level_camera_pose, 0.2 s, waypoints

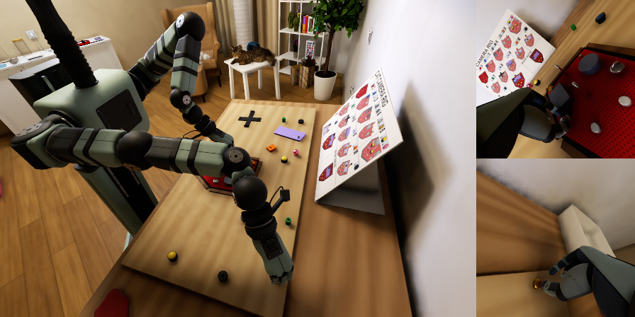R 33 526 204, -1 100 1, 40 1 -92, 6, tips 13 26 104, 13 53 105, 5 37 62, -8 34 55. L -105 552 638, 4 100 -1, -96 4 27, 5, tips 13 -27 104, 13 -52 105, 6 -36 62, -8 -34 55. Base. Camera 590, -8 66 75, 99 11 0
R508632301499600501540501408006t500500500i500500500m500500500r500500500 L474638409504600499404504527005t500500500i500500500m500500500r500500500 B500500500

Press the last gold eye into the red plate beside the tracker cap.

R508631301499600501540501408005 L474638409504600499404504527006r500500499
